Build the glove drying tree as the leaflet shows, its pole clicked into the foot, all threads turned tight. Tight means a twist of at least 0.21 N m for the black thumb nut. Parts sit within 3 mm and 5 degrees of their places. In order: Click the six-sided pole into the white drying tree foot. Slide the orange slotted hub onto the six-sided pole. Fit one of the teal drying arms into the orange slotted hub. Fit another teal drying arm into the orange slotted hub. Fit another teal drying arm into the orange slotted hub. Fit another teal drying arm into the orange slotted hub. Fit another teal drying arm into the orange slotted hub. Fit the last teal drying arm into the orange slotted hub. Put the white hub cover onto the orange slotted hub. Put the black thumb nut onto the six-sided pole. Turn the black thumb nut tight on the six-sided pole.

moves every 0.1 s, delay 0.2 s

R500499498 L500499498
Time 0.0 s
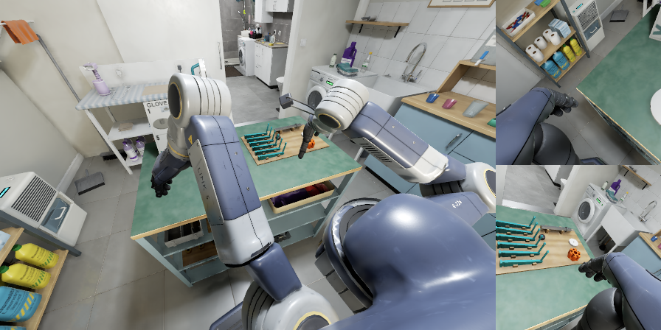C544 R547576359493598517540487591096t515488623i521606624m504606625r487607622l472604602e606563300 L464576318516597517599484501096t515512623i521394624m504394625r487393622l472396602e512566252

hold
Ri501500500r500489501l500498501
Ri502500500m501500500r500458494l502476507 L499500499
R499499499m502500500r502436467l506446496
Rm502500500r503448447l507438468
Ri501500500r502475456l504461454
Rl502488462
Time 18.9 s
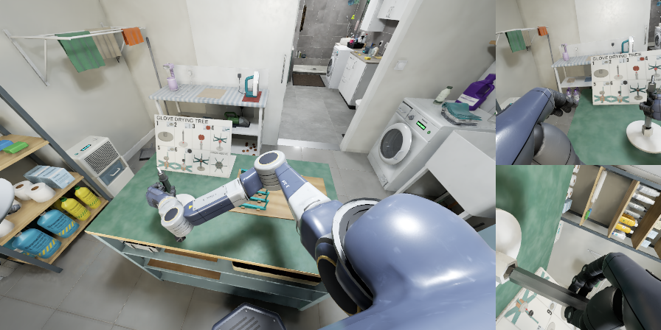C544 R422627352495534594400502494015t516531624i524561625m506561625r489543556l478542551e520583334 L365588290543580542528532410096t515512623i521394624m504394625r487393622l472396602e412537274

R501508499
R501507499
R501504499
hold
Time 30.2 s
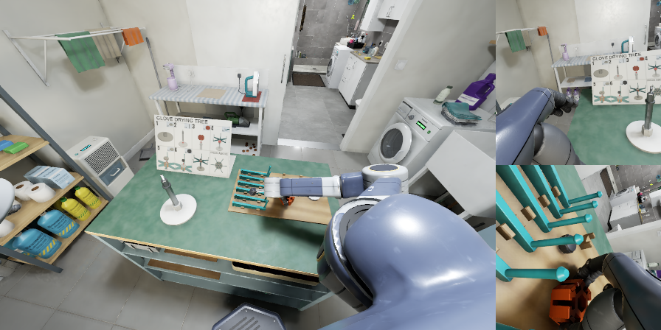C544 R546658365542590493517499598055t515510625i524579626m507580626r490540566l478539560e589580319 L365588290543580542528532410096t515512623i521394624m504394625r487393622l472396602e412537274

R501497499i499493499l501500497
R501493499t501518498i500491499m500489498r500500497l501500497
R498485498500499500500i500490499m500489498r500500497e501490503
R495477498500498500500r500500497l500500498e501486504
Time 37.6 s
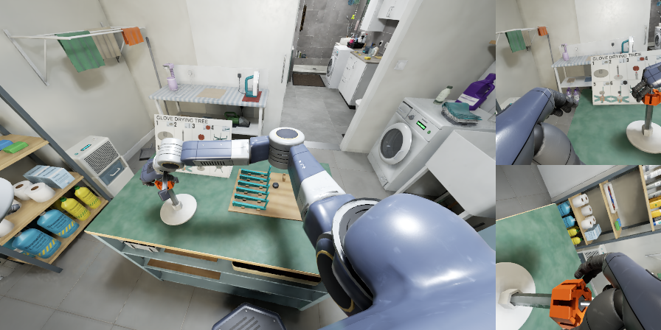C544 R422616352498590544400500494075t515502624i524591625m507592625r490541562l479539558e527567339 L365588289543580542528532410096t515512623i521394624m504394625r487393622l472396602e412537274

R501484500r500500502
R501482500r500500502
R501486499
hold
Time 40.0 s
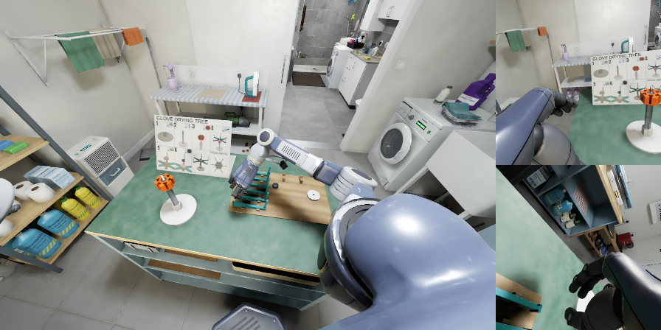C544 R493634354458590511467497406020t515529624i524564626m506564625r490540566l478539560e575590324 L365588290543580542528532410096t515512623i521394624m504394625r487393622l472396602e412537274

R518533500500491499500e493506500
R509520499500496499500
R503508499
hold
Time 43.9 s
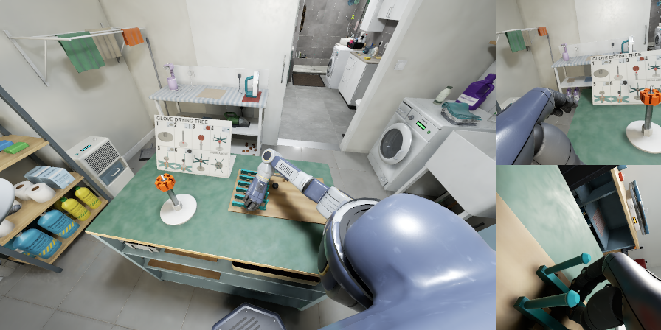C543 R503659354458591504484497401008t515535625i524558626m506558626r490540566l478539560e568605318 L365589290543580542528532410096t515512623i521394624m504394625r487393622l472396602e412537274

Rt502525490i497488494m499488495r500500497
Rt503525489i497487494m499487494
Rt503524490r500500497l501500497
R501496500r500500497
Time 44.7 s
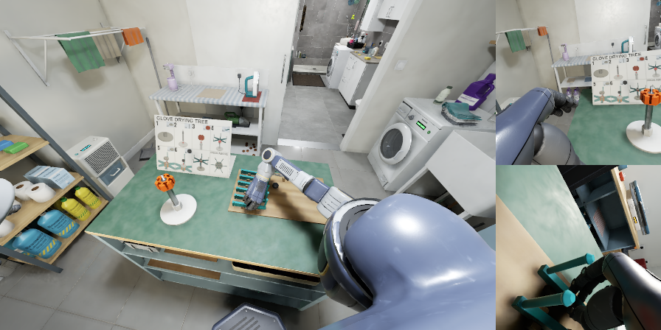C544 R503657354458591504484497401004t515537624i524556625m506557625r491540561l480539555e569605318 L365589290543580542528532410096t515512623i521394624m504394625r487393622l472396602e412537274

R473455491500515500500t502517494i498491497m500491496r499501498l500501498e503498500
R467451489500519501500e502497501
R465449489500521501500t502518493i498490496m499490495r500501499e499496504
R464448489500522500500t502521492i498489496m499489495r500501499l500501499e495494508
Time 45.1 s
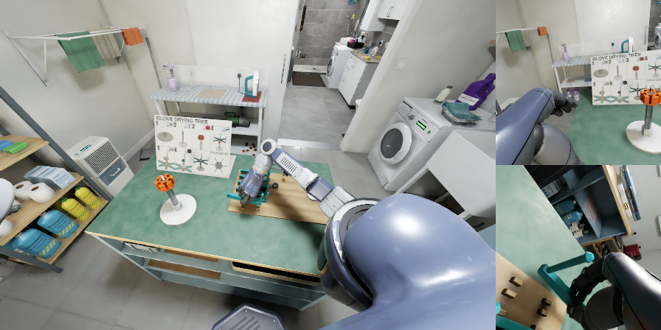C544 R496642352459591510470497405005t515537624i523557626m507556625r490540558l479540553e570604317 L365589290543580542528532410096t515512623i521394624m504394625r487393622l472396602e412537274

R463448488499522500500t503523490i497488495m498488493r500501499e491490513
R463448489499522501500t503524490m498487493r500501499e489485517
R463449489500522501500r500502499l500501499e486480520
R463451489500522501500i498487495m500488494e481476522
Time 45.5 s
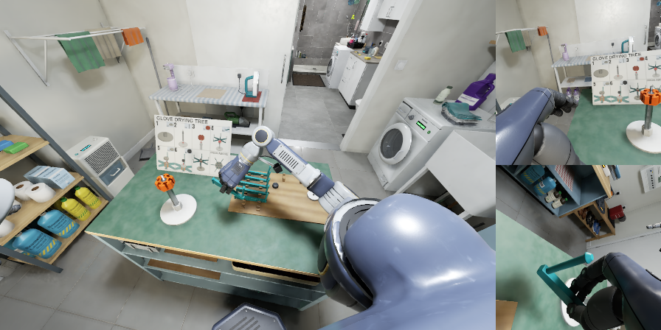C544 R480619348465591523441497419005t515537624i524556625m507556625r490541557l478541551e569601321 L365589290543580542528532410096t515512623i521394624m504394625r487393622l472396602e412537274

R461456488500523501500e477473523
R455469487500526501500e470473522
R450482486500529501500
R446492485500531501500
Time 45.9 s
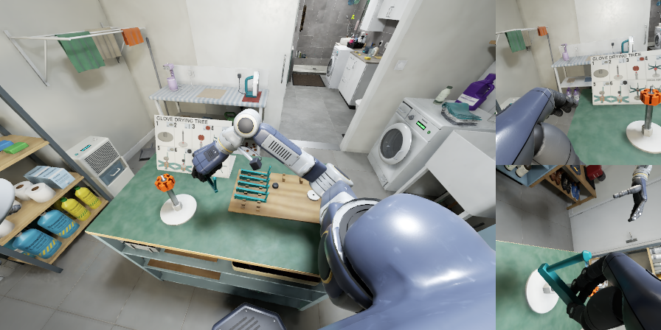C544 R464598344474591533418497443004t515537624i524556626m506556625r490543556l478542550e561590331 L365589290543580542528532410096t515512623i521394624m504394625r487393622l472396602e412537274

R444498484500533501500
R443500484500534501500
R443501485501533500500
R445503486501532500500e423478484
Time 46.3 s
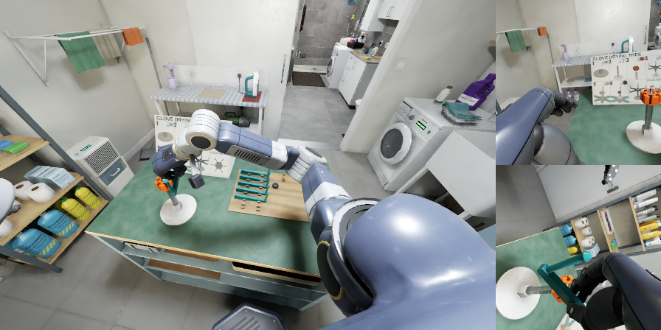C544 R441593339491591541401497486004t515537624i524556626m506556625r490543556l478542550e539579338 L365589290543580542528532410096t515512623i521394624m504394625r487393622l472396602e412537274

R449507487501531500500
R463518491501523501500
R480530495501514500500
R494530499501507500500
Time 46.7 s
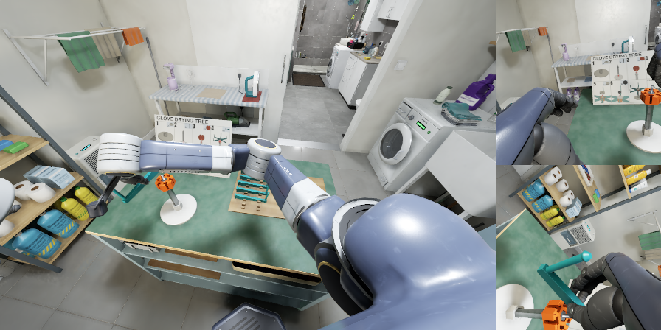C544 R417594332511591540406496533004t515537624i524556626m506556625r490543556l478542550e506570331 L365589290543580542528532410096t515512623i521394624m504394625r487393622l472396602e413537274

R501522501t501521492i498490496m500489495
R503512501t501519493i498491497m500490496
Rt501517494i498492497m500491496
Rm499490495
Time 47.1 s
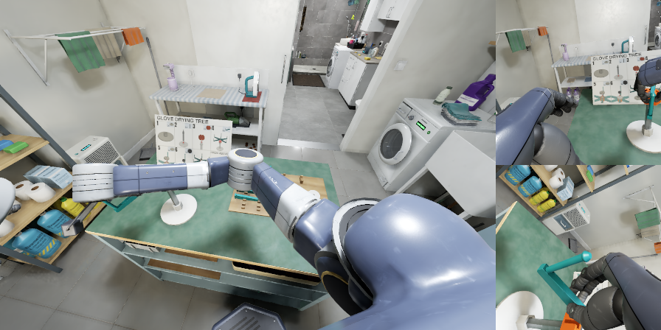C544 R411605331515590540411495545004t515537624i524556626m506556625r490543556l478542550e499574326 L365589290543580542528532410096t515512623i521394624m504394625r487393622l472396602e413537274

hold
hold
hold
R503499500
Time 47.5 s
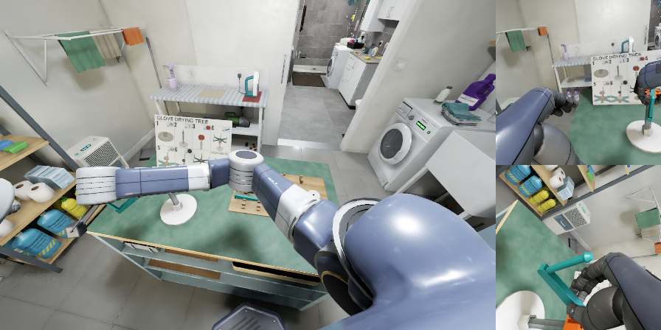C544 R411606331515590540411495545005t515536624i523556626m507556625r490543556l478542550e500575326 L365589289543580542528533410096t515512623i521394624m504394625r487393622l472396602e412537274

R503499500
hold
hold
R501502499499498498500
R501505499499497497500
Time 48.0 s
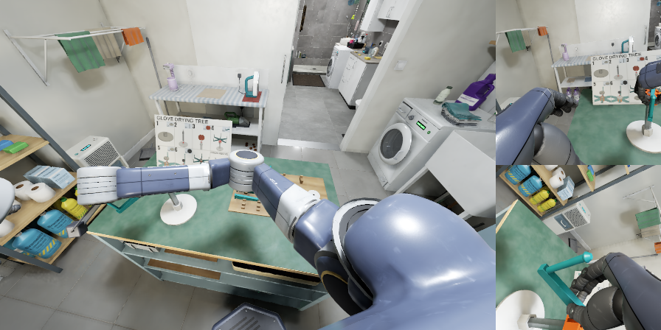C544 R412606331515590540411495545005t515536624i523556626m507556625r490543556l478542550e500575326 L365589290543580542528532410096t515512623i521394624m504394625r487393622l472396602e412537274

R501506499t501518493i499493497
R502506499500499500500e501500501
R502505499
R502503500
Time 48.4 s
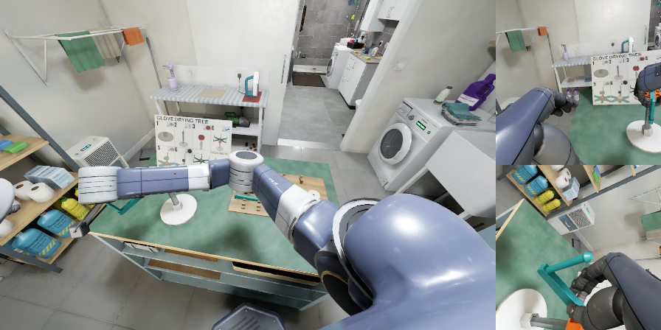C544 R412608331517590539410498543005t515536624i523556626m507556625r490543556l478542550e500576326 L365589290543580542528532410096t515512623i521394624m504394625r487393622l472396602e412537274

hold
hold
hold
hold
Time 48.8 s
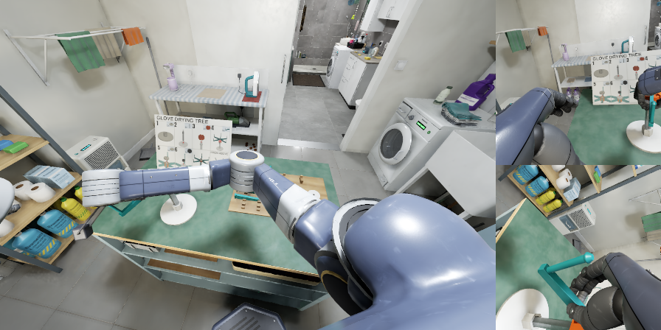C544 R412610331517590539409498542005t515537624i524557625m507556625r490543556l478542550e500576327 L365588290543580542528532410096t515512623i521394624m504394625r487393622l472396602e413537274

hold
R501499499
hold
R501499499i499494498m499489494
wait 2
R502501499499500500500
R502504499499499499500
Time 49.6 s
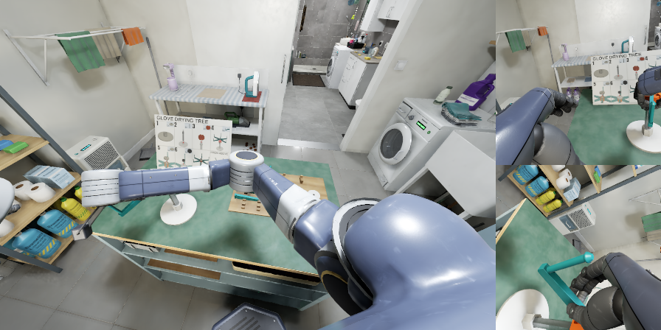C544 R411610331517590539409498542005t515537624i524557625m507556625r490543556l478542550e500576326 L365588290543580542528532410096t515512623i521394624m504394625r487393622l472396602e413537274

R502508500499499500500
R502510500498500501500
R503509500
R502507500499500501500
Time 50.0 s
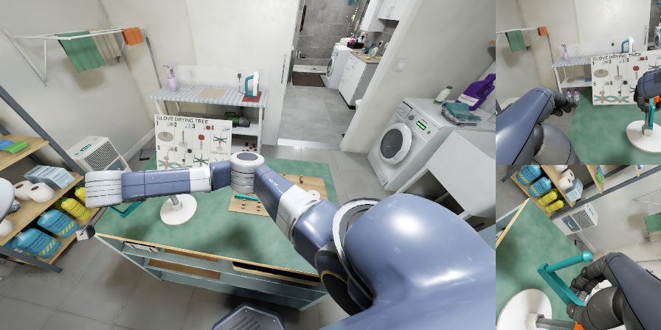C544 R412613331516591538409499541005t515537624i524557626m507556625r490543556l478542550e501577326 L365588290543580542528532410096t515512623i521394624m504394625r487393622l472396602e413537274

R502504499
hold
hold
hold
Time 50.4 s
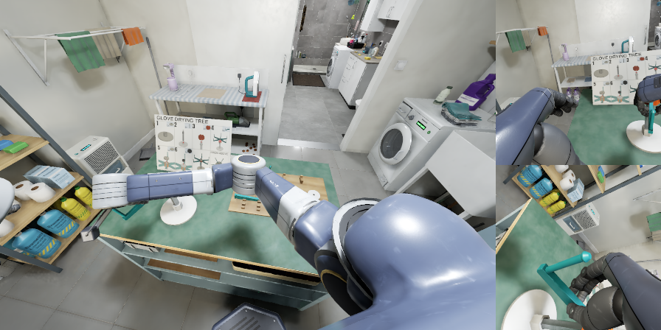C544 R412615331516592537409499541005t515537624i524557626m507556625r490543556l478542550e502579326 L365588290543580542528532410096t515512623i521394624m504394625r487393622l472396602e412537274

Rt500509497i499497499m499494497
Rt501500500i500499500m500499500
Rt500499500i500502500m500501500
Rt500498500i500503500m500503500
R501499500t500497500i500504500m500504500
Rt500494500i500507500m500507500r500499502l500499501
Rt500495500i500505500r500497503l501498505
Rr500498506l500498504
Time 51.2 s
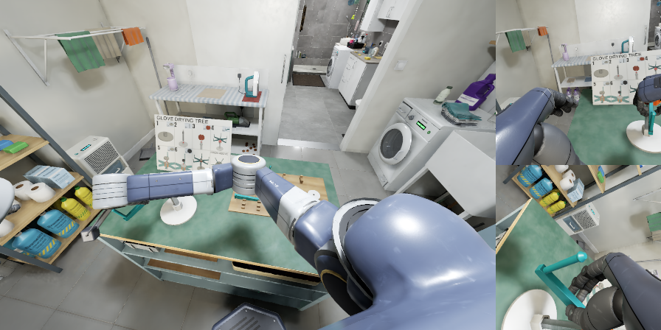C544 R412616331516592537409499542011t515534624i524560626m507559625r490543556l478542550e502579326 L365588290543580542528532410096t515512623i521394624m504394625r487393622l472396602e412537274

Rr500499504l501498506
hold
Rr500500502l501500504
Rr500500502l500500502
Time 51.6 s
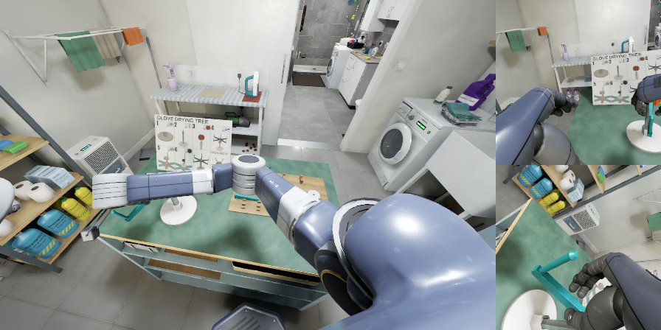C544 R412615331516592537409499541021t515529624i524565626m507565625r490541561l478540555e502579326 L365588290543580542528532410096t515512623i521394624m504394625r487393622l472396602e412537274

R502496499
R502490499r500500502l500500501
R506485501499497500500r500500502
R515482504498493501500
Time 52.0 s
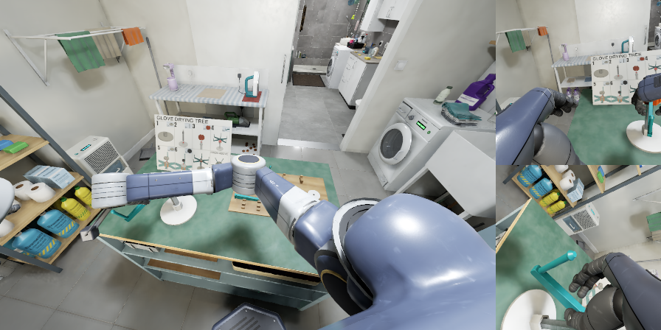C544 R412614331516592537409499542021t515529624i524565626m507565625r490541563l478539559e502579326 L365588290543580542528532410096t515512623i521394624m504394625r487393622l472396602e413537274

R530485511497485501500r500500502e540501520
R546492517495475501500e565510524
R558497520493470502500e578518518
R562499521492468501500
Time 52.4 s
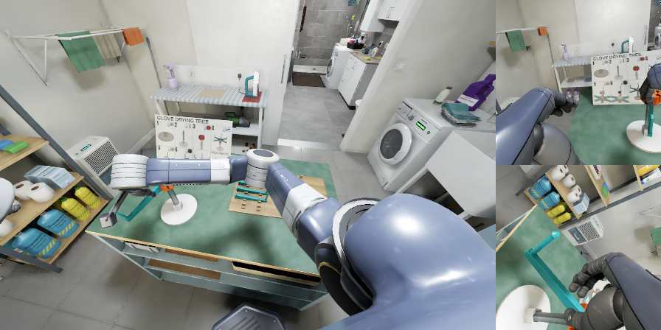C543 R421609334509593536403500525021t515529624i524565626m507565625r490541566l479539560e511578332 L365589290543580542528533410096t515512623i521394624m504394625r487393622l472396602e413537274

R561499522492466500500
R560499522492466499500
R558502521492467499500
R556509520492468498500
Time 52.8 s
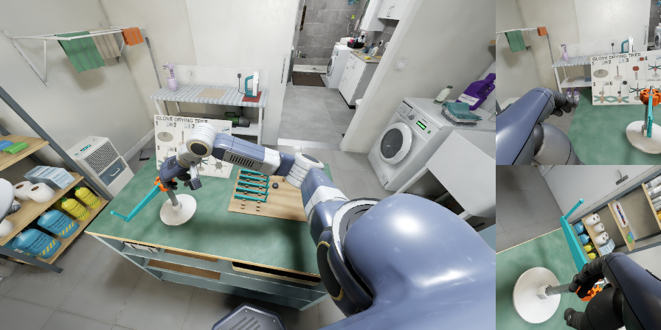C544 R445608343493596526403499477021t515529624i524565626m507565625r490541566l479539560e542586336 L365588289543580542528532410096t515512623i521394624m504394625r487393622l472396602e412537274

R553520520493469497500
R550533519494471496500e508502497
R547541517495473495500e503501499
R546544516495473495500e497500501
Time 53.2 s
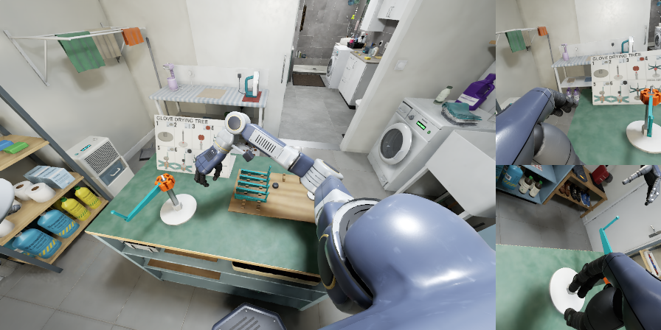C544 R469614352487599511424497435021t515529624i524565626m507565625r490541566l479539560e556590332 L365589290543580542528532410096t515512623i521394624m504394625r487393622l472396602e412537274

R545545515496473495500e491498503
R545545516497474494500e487495505
R543544515497475494500e483494506
R540542513498477494500e480495506
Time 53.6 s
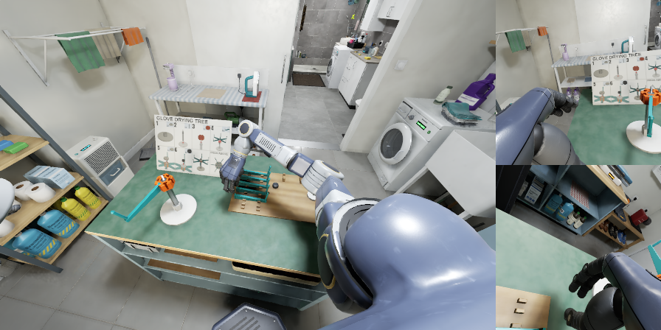C544 R489634359491600500455496411021t515529624i524565626m507565625r490541566l479539560e556591332 L365589290543580542528532410096t515512623i521394624m504394625r487393622l472396602e412537274

R530535509499482495500
R517525504500490497500
R507514501500496498500
R503505499
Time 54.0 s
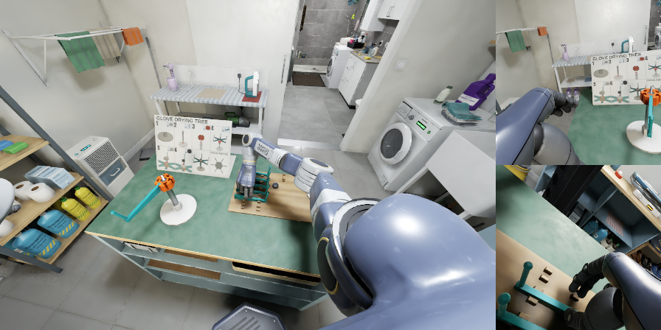C544 R504651364498600496483495402021t515529624i524565626m507565625r490541566l479539560e550589334 L365589289543580542528532410096t515512623i521394624m504394625r487393622l472396602e412537274

hold
hold
hold
hold
hold
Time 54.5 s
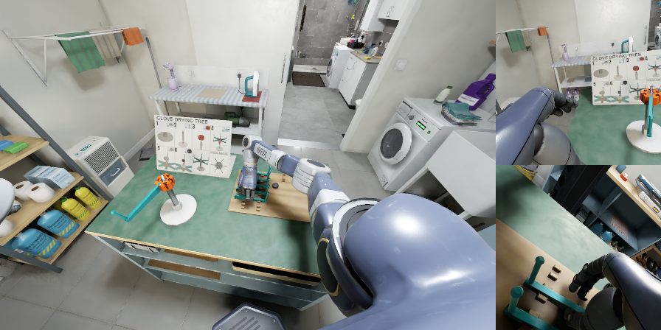C544 R505653365499600496485496401021t515529624i524565626m507565625r490541566l479539560e548590334 L365589289543580542528532410096t515512623i521394624m504394625r487393622l472396602e412537274

R499500498
hold
hold
R500499499
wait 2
R501502499
R501505499
